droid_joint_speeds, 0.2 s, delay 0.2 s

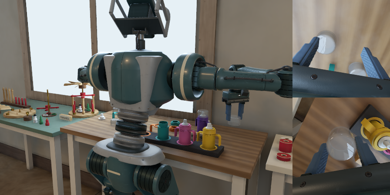R joints 79 86 -77 134 -90 91 -2, 310 -324 169, 1 1 -100, -77 64 -1, 52. L joints 73 62 -82 111 -100 85 -50, 419 283 92, 0 -1 -100, -99 14 -1, 82. Torso joints 396. Base. Camera -850 -575 483, 83 52 -19, 53 -85 0

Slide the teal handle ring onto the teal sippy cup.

[0.03, 0.25, 0.07, 0.13, 0.10, 0.02, -0.14, 0.57, -0.01, 0.01, 0.01, -0.20, 0.03, -0.03, -0.22, 0.25, 0.000, 0.000, 0.000, 0.00]
